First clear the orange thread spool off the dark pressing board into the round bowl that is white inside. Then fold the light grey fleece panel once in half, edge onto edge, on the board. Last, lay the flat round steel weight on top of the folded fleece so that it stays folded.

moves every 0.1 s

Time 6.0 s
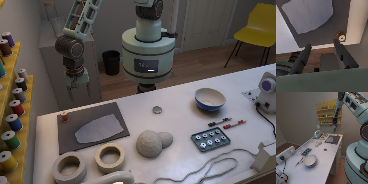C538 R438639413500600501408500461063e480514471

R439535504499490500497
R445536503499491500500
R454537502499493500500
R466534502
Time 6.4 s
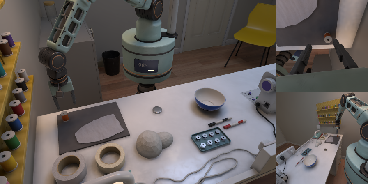C538 R422649414501600500412501453060e466527470

R478528501
R487518501500499501500
hold
hold
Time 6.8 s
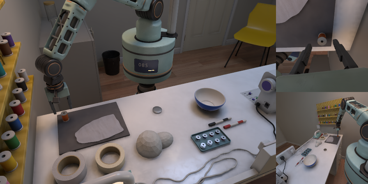C538 R416657414500600500413500451060e461534469

hold
R500501500
R500508500
R499515500500500500494
R498524500e497517494
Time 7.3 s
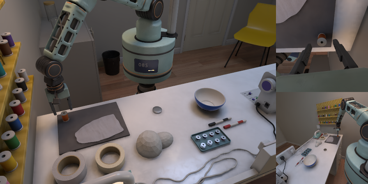C538 R416659414500600500413500451060e461536468

R498528500500500500490e497520493
R499526501e497519493
R499520501
R499511500
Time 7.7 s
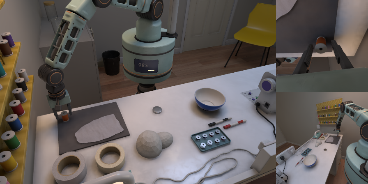C538 R415667414500600500413500451050e460542466

R500505500
hold
R501500501500500500460
R500500500500500500460
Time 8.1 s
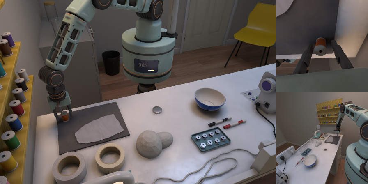C538 R415669414500600500413500451050e459543466

R500500500500500500460
hold
R500499500500500500468
hold
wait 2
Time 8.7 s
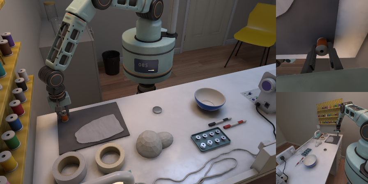C538 R415669414500600500413500451027e459543466

hold
R503490501
R506478501
R513462502
R519451503
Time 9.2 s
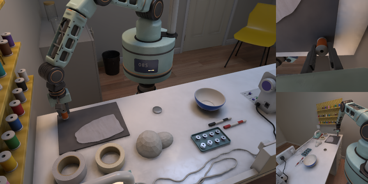C538 R416665414500600500413500451027e461538467

R531449505
R542452507
R554464509
R562476510
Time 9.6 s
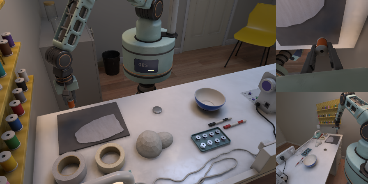C538 R429648416500600500413500451027e470522470

R567487511
R570494511
R572498511
R572499511
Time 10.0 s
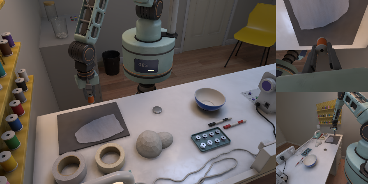C538 R448645419500600500413500451024e482512471

R572499511
R572499511
R572499511e543485500
R572500511e544487500
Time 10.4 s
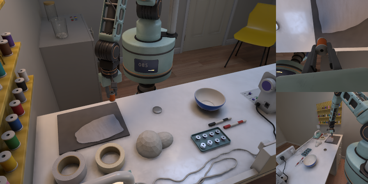C538 R475645423500600500413500451024e496506471

R572499511e544488501
R571500511e543490502
R571499511e543491504
R571500511e544493504
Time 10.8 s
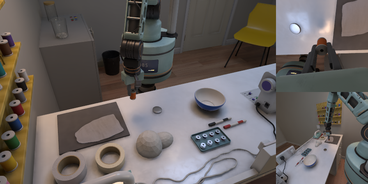C538 R499645426500600500413500451024e510503472

R572500511
R572499511
R572499511
R572500511
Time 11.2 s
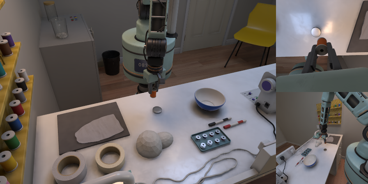C538 R522645430500600500413500451024e525501474

R572500511
R572500511
R572499511
R571499511
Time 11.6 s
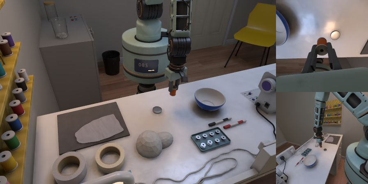C538 R546645433500600500413500451024e540501477

R571499511
R572500512
R572501511
R571503511
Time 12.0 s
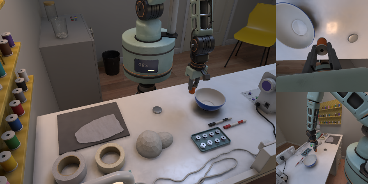C538 R570645437500600500413500451024e555503481

R563509510e541515511
R553516509
R538519506
R525518504
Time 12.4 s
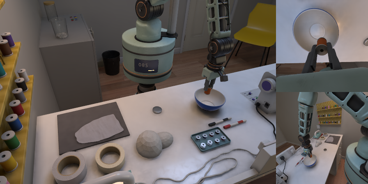C538 R588649440499600501413500451024e567508484

R513511502
hold
hold
R500500500
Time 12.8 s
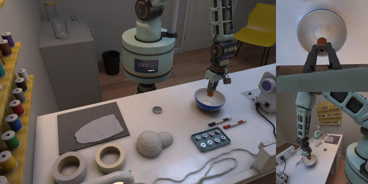C538 R592652440500600500413500451024e570511483

hold
hold
R500507499
R500515498
R501526497
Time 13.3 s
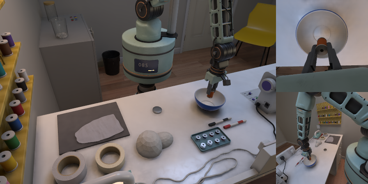C538 R592654440500600500413500451024e570512482

R501532496
R501533497
R500530498
R500524499
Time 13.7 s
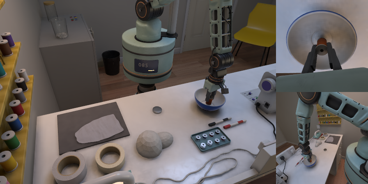C538 R592664439500600501413500451024e573520477

R500518500499500500521
R500511500
hold
hold
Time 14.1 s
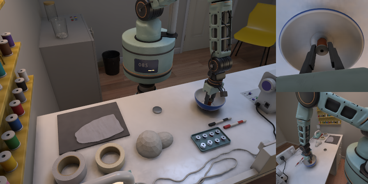C538 R592669439500600500413500451040e574523475

hold
hold
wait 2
R499489501
R498477500
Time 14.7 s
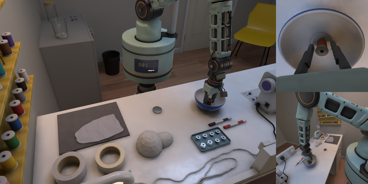C538 R592669439500600500413500451045e574523475

R497460499
R493450498
R480449494
R464456489500500500497
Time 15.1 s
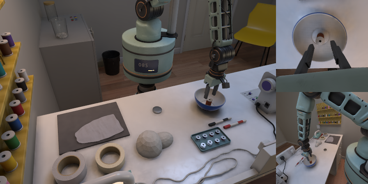C538 R590655438500600500413500451045e569513481

R448472483
R439487480
R434498479
R432502478
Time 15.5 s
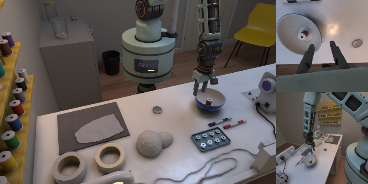C538 R572648432500600500413500451042e556507478

R431503478
R431503478
R431504478
R431504478500500500496e459505482
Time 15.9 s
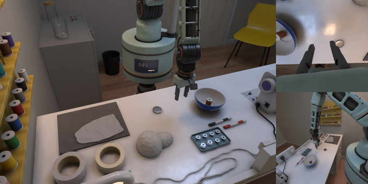C538 R549649425500600500413500451042e542507471

R431503477
R431503477500500500495
R431503478
R431504478
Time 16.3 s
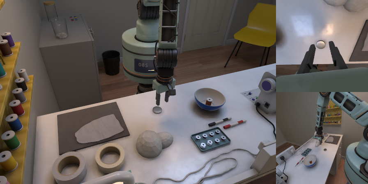C538 R526650417500600500413500451037e528509466

R431503478
R431504478
R431503478
R431503478500500500497
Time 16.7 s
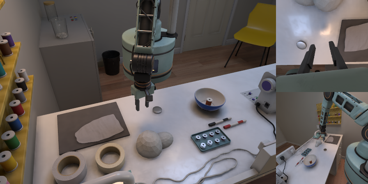C538 R504652409500600500413500451037e513513462

R431503478
R431503478500500500496
R431504478
R432505478e465525492
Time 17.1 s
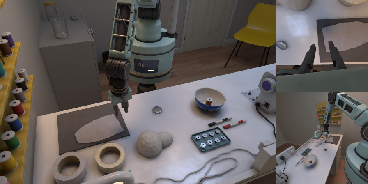C538 R481653402501600500413501451033e499520459

R432508478
R433511478
R434517479
R436522480
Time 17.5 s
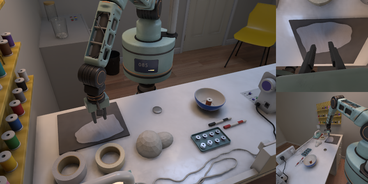C538 R459656395501600501413501451033e487531456

R443526482
R451527484
R463524488499500501500
R475518492
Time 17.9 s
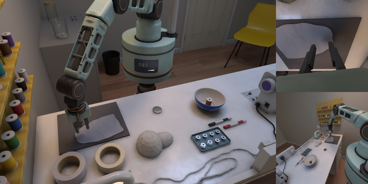C538 R443664389501600501413501451033e477546454

R486510495
R494504498
hold
hold
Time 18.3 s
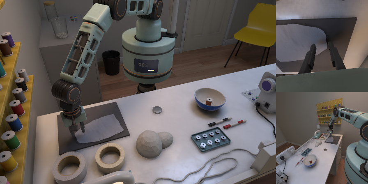C538 R438668388500600500413500451033e475550454

hold
hold
R498504499
R496510498
R495515497500499500500
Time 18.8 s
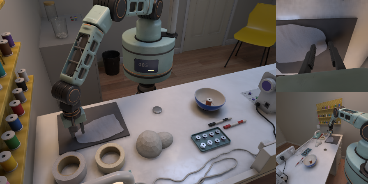C538 R438669388500600500413500451033e474552453

R496516497
R498514499
R499511499
hold
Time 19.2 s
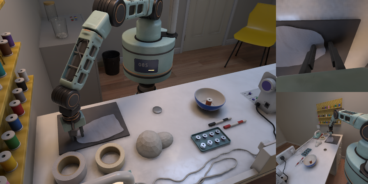C538 R437673387500600500413500450032e473556453

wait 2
R501504501
R502504502500500500493
R503505503
R505506503500500500487
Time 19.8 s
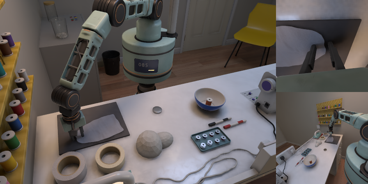C538 R437674387500600500413500450031e473556453

R506506504
R505506503500500501486
R504504503
R504504502500500500495
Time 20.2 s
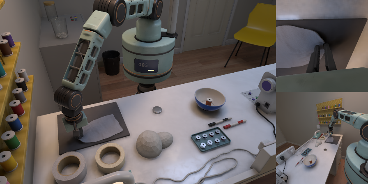C538 R438675388500600500413500450012e474556452

R504504503
R503503502
hold
hold
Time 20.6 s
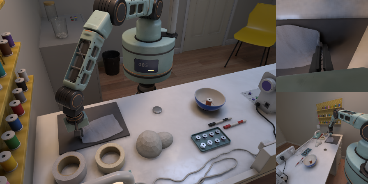C538 R439676388500600500413500450004e474555452

hold
R502502501500500500495
hold
hold
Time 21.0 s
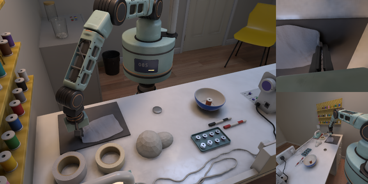C538 R439676388500600500413500450003e474555452

hold
hold
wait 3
R503494502
R506485504500500501500
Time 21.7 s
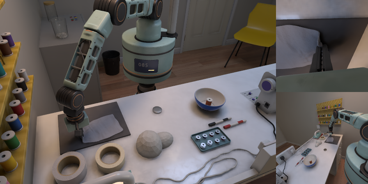C538 R440675389500600500413500450003e475555452

R511474507499500502500
R515467509498500503500
R522468513498500503500
R528472516498500504500
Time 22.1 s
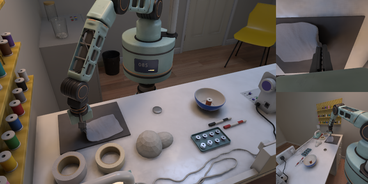C538 R444667391497600498413497450003e479543454

R533480519498501505500
R536487521497500505500
R537495522497500506500
R537502522497500506500
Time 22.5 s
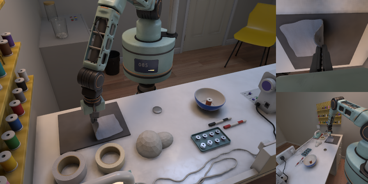C538 R455662397492600495414490450002e488530456

R534510520497500506500
R530517518497500505500
R525521515497500505500
R520522512498500504500
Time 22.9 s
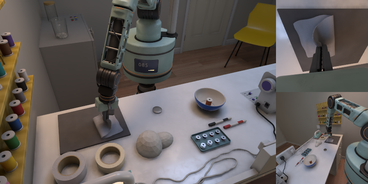C538 R465665403486599492414484451002e499527455

R516520509498500503500
R510517506
R506511504499500501500
hold
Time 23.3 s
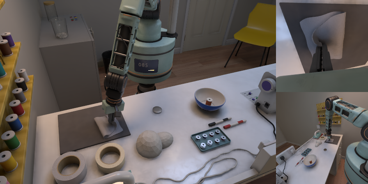C538 R470672406483598490415480451002e503530452

R501502500500500501500
hold
hold
hold
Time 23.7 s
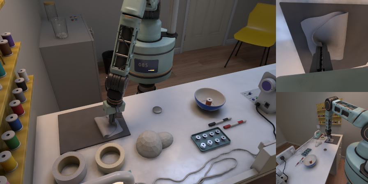C538 R470673406482598490415479451002e504531452

R501497502500500500514
R503496503500500500528
R505494504
R507492504
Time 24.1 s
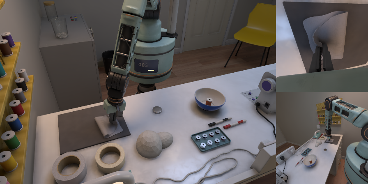C538 R471672407482598490415479451004e505530452

R509486505
R511479506500500500511
R517471509
R525466513501500499509
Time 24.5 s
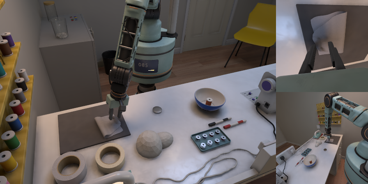C538 R475665409482598490415479451036e508524455

R537469518502500497500
R548477522503500495510
R556487525504500493500
R560494526504500492510
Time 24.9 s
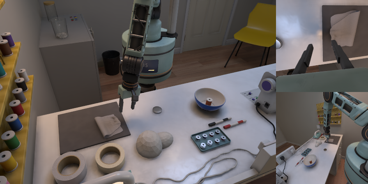C538 R491657416488599492414485451055e514515461

R562498527505500492500
R563501527505500492508e520491508
R562506527505500493500
R559511526504500493500
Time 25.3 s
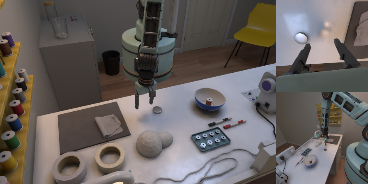C538 R511658425496600498413495450068e521511463

R550518523
R541522519502500496500
R529522514
R519518509501500499503
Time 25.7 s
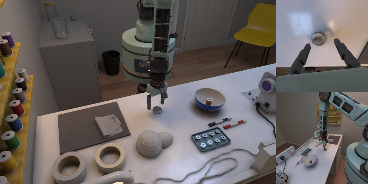C538 R524665431500600500413500450068e526515461

R509510504500500500503
R504505502500500500503
R501501500500500500503
R500500500
